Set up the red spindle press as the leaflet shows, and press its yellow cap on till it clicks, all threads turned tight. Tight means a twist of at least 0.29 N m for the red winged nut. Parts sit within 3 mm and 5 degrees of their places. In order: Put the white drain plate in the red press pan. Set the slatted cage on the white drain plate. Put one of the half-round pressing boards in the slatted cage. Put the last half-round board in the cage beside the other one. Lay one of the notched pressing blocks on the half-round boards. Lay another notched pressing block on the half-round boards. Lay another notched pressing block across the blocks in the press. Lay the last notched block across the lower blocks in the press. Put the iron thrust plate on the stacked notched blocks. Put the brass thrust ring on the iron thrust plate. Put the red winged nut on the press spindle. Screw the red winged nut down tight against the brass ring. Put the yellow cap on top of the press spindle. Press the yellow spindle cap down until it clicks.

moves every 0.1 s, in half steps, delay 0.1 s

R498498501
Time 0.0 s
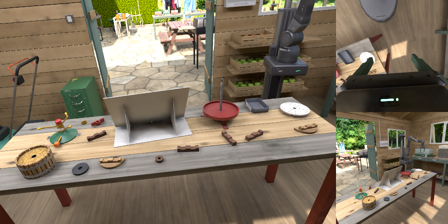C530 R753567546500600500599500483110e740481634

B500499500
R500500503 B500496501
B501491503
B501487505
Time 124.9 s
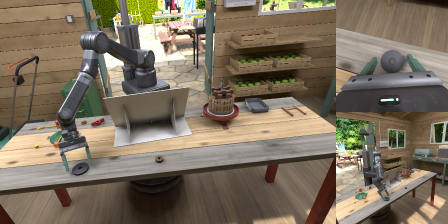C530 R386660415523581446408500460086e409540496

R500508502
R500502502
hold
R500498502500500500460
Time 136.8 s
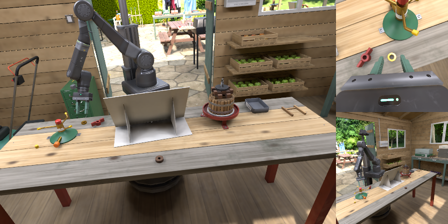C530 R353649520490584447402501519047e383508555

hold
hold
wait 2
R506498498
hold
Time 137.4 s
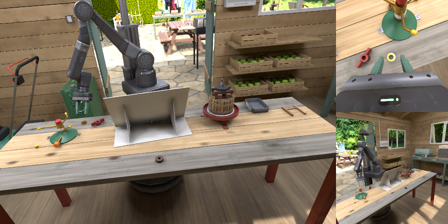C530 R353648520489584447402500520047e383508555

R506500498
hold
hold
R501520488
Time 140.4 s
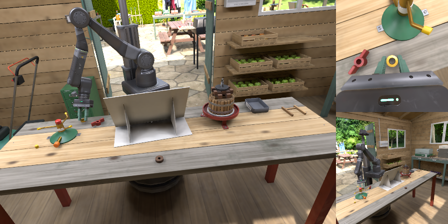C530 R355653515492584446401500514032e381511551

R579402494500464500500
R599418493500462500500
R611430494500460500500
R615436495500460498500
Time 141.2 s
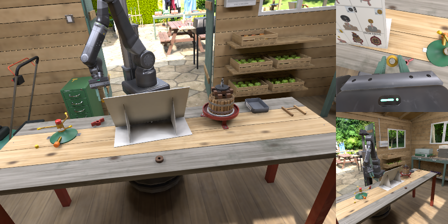C530 R402622513522585452410500457032e422486557

R625458495498462498500
R625458495500460498500
R627460496500460500500
R627462498500462500500
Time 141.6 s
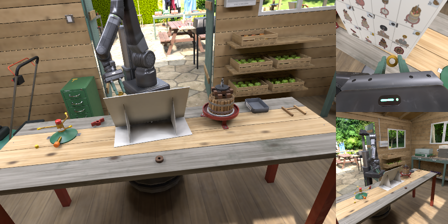C530 R429613512536584460426500433032e440480565

R627464498500462498500
R627466496498460498500
R627468496498460498500
R627468498500462498500
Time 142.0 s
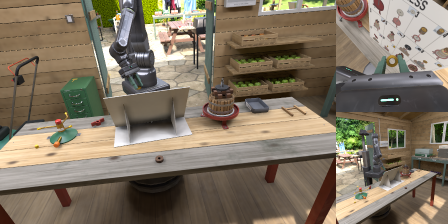C530 R453607512545585471446499416032e449478574

R629470498500462498500
R629470496500462498500
R627472496500462498500
R627474496500462498500
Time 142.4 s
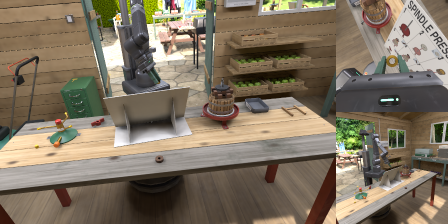C530 R484600512551585487476500403032e453478579

R629476496500470496500
R629478494500480496500
R627478494500490498500
R627480492
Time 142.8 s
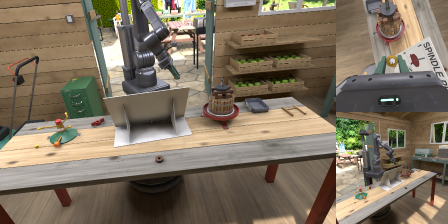C530 R512595511553585496493500400032e458479575

R629482492
R629486492
R629490492
R627492492
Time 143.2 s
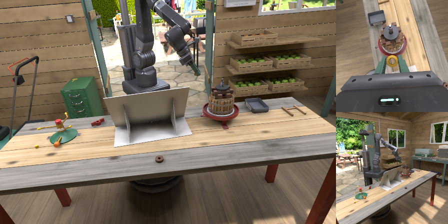C530 R540592509553585497493500400032e468480569

R621498491
R609508492
R585520494
R559526494
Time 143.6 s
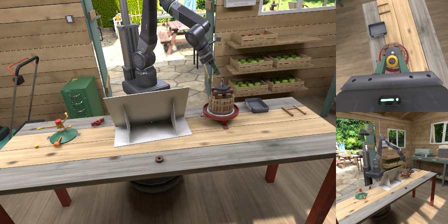C530 R563594508553585497493500400032e482484562

R530518496
hold
hold
hold
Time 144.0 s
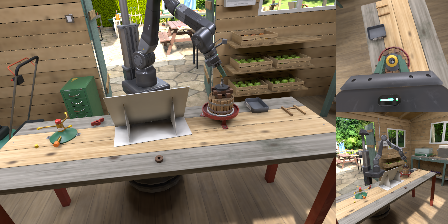C530 R567596507554584496493500400032e486486561

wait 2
R496498502
hold
R496498502
hold
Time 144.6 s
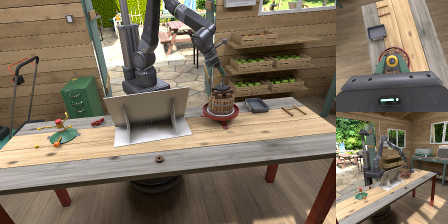C530 R567596507554584496493500400032e485486561

hold
R498504500
R498512498
R498518498498500498500
R498522500
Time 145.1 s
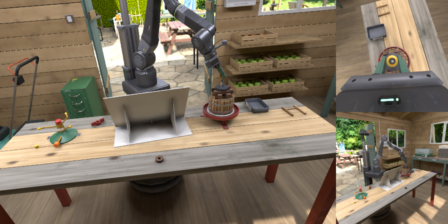C530 R567598507554584496493500400032e486486560

R496528502500500500500
R496534502
R498536500
R498536500
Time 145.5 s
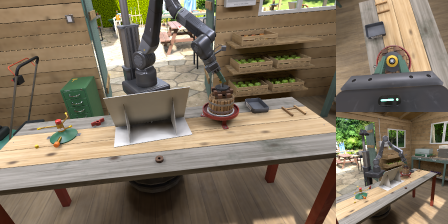C530 R566606507554584496493500400032e491489557

R498528502
R498518502500500500516
R498508502
hold
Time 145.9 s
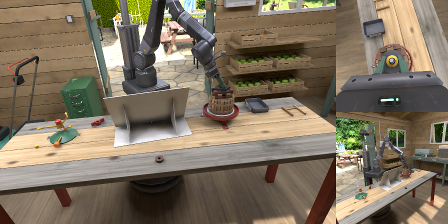C530 R567611507554584496493500400032e493491555

hold
hold
hold
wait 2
R490482501
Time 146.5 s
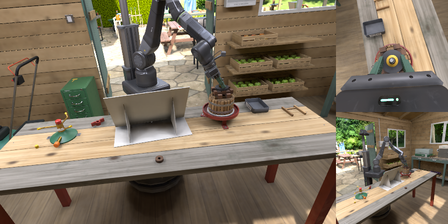C530 R566611507554584496493500400048e493491555

R478466502
R464452503500498500500
R448450504500496502500
R417464504498492506500
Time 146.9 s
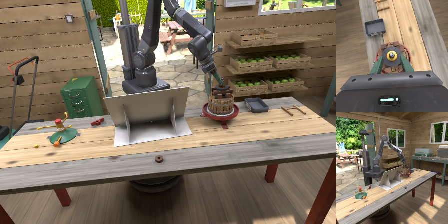C530 R559602507554584497494500400048e484486559

R387482505495486510500
R373492504495484510500
R369500504497484510500
R371506504497484512500
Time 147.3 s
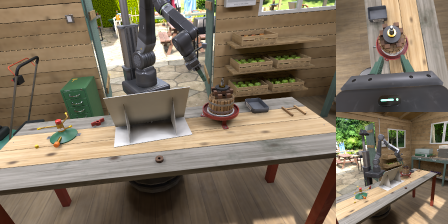C530 R536600508549587499504497400048e473482563

R371510504495484512500
R371514506495484512500
R371518504497484514497
R373522504497484514500
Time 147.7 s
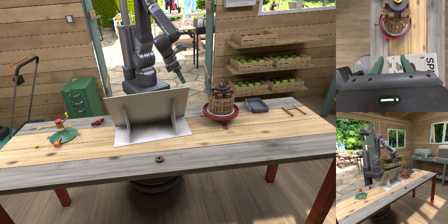C530 R504603509541591502518495402048e461480568

R373524504495484512500
R373524502495484512500
R373526502497484514500
R373530502497484514500
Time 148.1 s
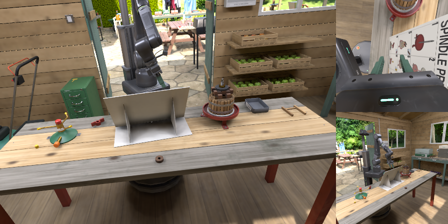C530 R476608510533594504530494405045e457480566

R373532502495482512500
R375534503495482512500
R375536503495484514500
R375538503495484514500
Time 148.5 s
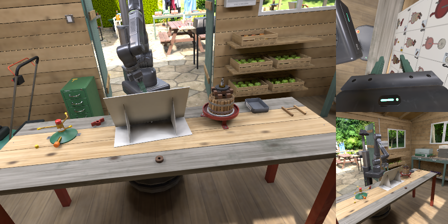C530 R449615510525597504542493410045e451481558

R375540503497484514500
R377542503497484514500
R379544503495484512500
R380548501495484512500
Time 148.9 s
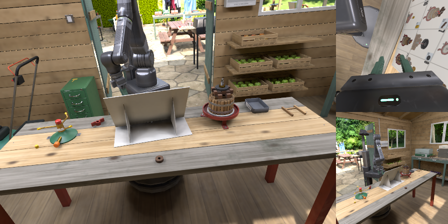C530 R425623511517598504552494415045e444484549

R380550501495484514500
R382554501495484514500
R386556501497484514500
R396558500497484514500
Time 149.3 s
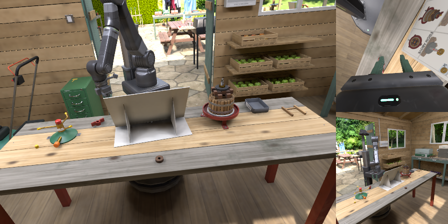C530 R399634511509600502562496422045e428491537

R408558501495486512500
R428552503495488510500
R446542500497492508500
R472524500
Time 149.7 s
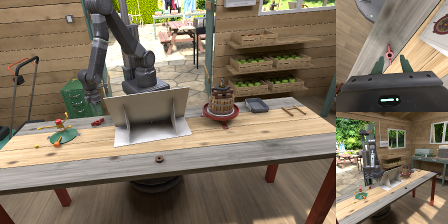C530 R379647512501600500570499429045e411503528

R492508499500498502500
hold
hold
hold
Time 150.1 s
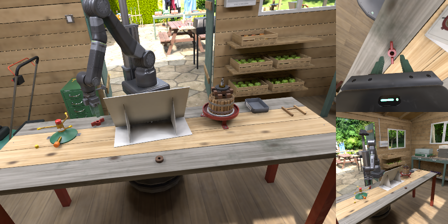C530 R378648512501600500571500430045e410504527

hold
R504500502
R506500502
R504498500
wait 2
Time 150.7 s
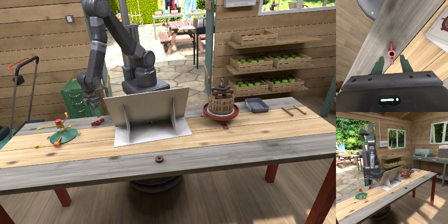C530 R379648512501600500571500430045e410504527

R498522500500504502500
R496544500500508502500
R498548498500506500500
R500542500
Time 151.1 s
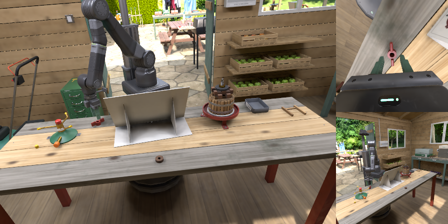C530 R378653511500600500569500427045e408507524

R500536500
R500530500
R502522500
R502512502
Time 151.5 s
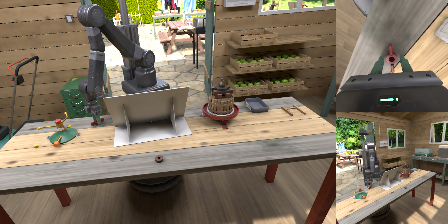C530 R378661511500600500568500427045e404514519

hold
hold
R500498500500500500460
R502500500500500500460
R502500500500500500460
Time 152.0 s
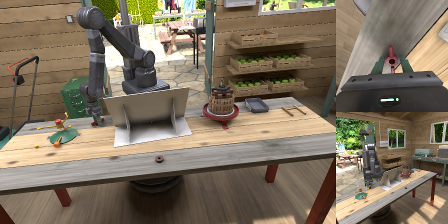C530 R378663511500600500568500427045e403516518

hold
R500498502500500502469
hold
R502498500
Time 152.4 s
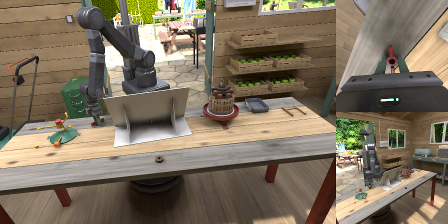C530 R378663511499600500568501427031e403516518

hold
hold
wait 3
R502480502
R504456500498498500500
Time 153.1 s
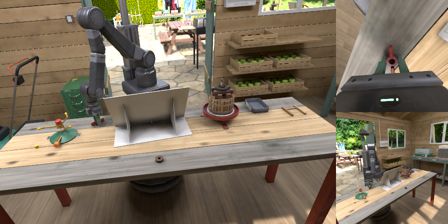C530 R378663511499600500568501427031e403516518

R522426500498482500500
R544402501500464500500
R570400501502456500500
R590412499502456498500
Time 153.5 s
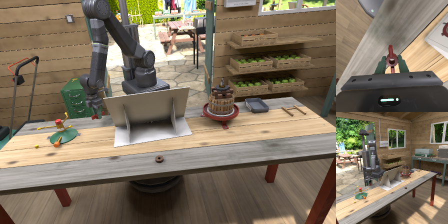C530 R383648511499600499578500437031e413503526

R600426498500456498500
R606434498500454500500
R612440499500454500500
R615444497500454498500
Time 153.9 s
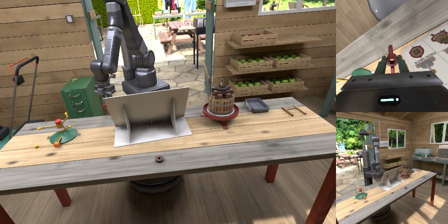C530 R407629510499600500596501472031e439487543

R615448497500456498500
R617452497500456498500
R619456497500454498500
R621458497500454498500
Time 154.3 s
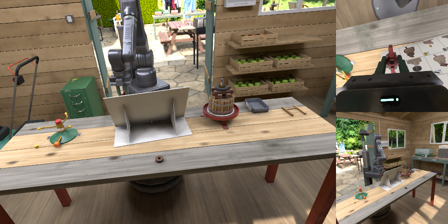C530 R429619510499600500600501501031e450482555

R621460497500456498500
R621460495500456498500
R623462495500454498500
R623466495500454498500
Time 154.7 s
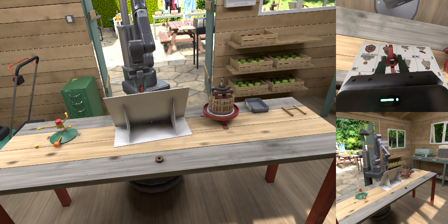C530 R459609509499600500592501540031e458479569

R623468495502454498500
R625468495502454500500
R625470493500456500500
R625472493500456498500
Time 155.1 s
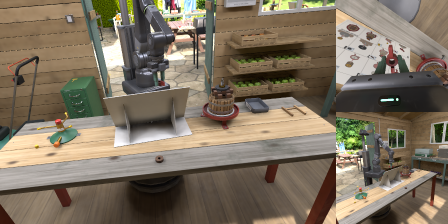C530 R486602508499600500572501569031e463479570

R625474495500454498500
R625476495500454498500
R627478494500456498500
R627480494502456498500
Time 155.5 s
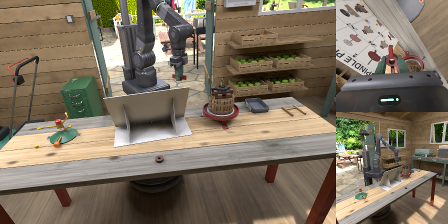C530 R513597507499600499544501590031e473481566

R627482496502454498500
R627484496500454498500
R627488496500456500500
R625492495500456500500
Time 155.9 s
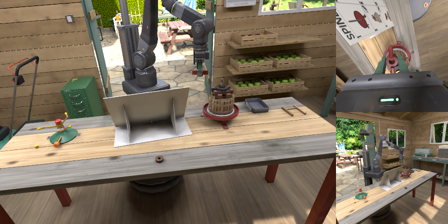C530 R541593507499600500511500599031e488487561

R617500495500458498500
R603508496500462498500
R578518498500468498500
R554526498500476498500
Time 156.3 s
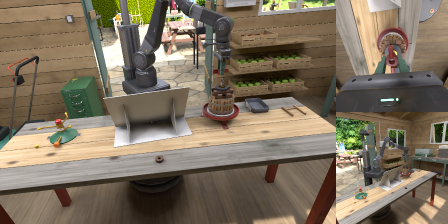C530 R563593506499600500483500599031e500493558

R526518500500486498500
R506504500
hold
hold
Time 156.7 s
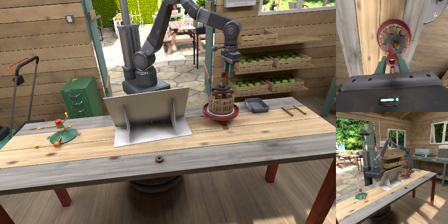C530 R571597506500600500471500596031e506497557

R498498500
hold
R496498500
R494496500
hold
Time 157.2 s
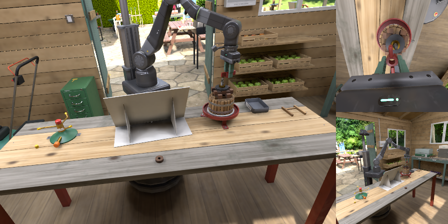C530 R571597505500600500471500596031e506497556

hold
hold
R477500506
R459502511
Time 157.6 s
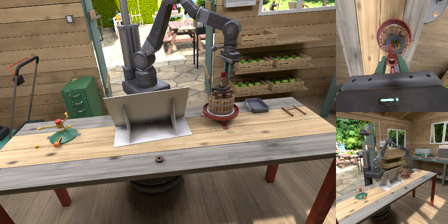C530 R571597505500600500471500596031e506497556

R463504509
R477506506
R490512503
R496512502
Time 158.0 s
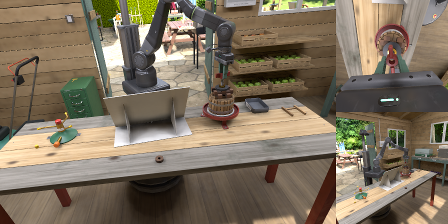C530 R564600507500600500471500596031e502494558

R498512500
R498512500
R496510502
R496506502
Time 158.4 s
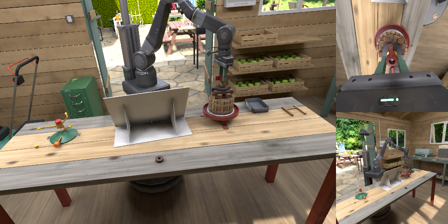C530 R564603507500600500471500596031e503495557

R498504502
R498502500498504500500
R496500500498528500500
R496500502500556498500
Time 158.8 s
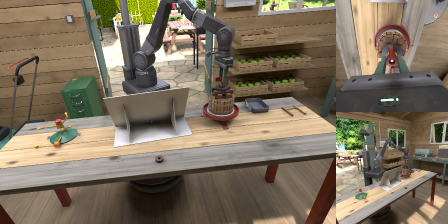C530 R564604507500600499476501597031e504495557

R498500502500576498500
R498500502500588500500
R498500502500594500500
R498500502500594498500
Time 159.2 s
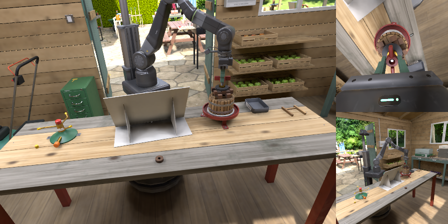C530 R564604507499600500543501590031e504495557

R498500502500594498500
R498502502500594498500
R498502500498594498500
R496500500498596500500
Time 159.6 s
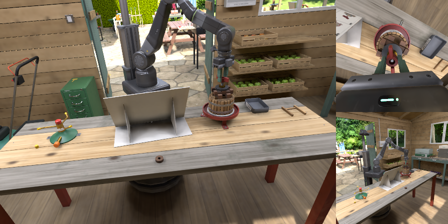C530 R564604507500600500592500539031e504495557

R496500500500596500500
R496500500500592500500
R496500500500578500500
R496500500500560500500
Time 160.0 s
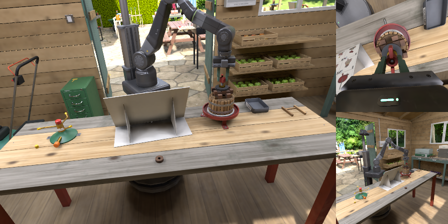C530 R565604507500600500598500479031e504495557

R496500500500534500500
hold
hold
R496500500500500500540
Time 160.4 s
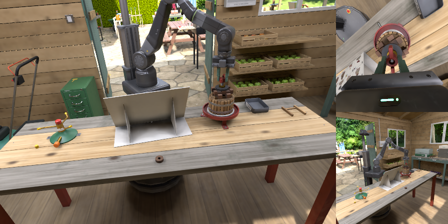C530 R565604507500600500591500458031e504495557

R496500500500500500540
R496500500500498500540
R496500500500498500540
R496500502500500500536
hold
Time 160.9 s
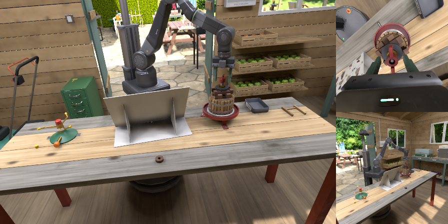C530 R564605507500600500591500458071e504496557

hold
hold
R498496500
R498484500
R494474500
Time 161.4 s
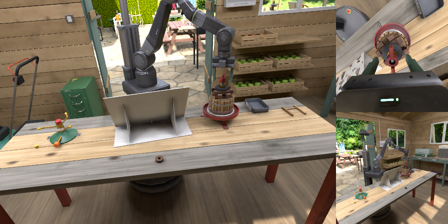C530 R564604507500600500591501458078e504495557

R478474498
R462480495
R451490488
R447496486
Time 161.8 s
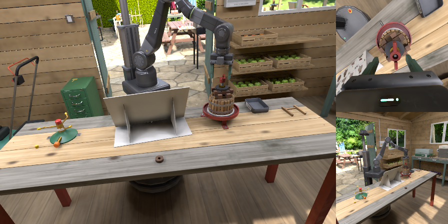C530 R559599506500600500591500458078e498492558

R448500500
R450500520
R461500539
R478500550
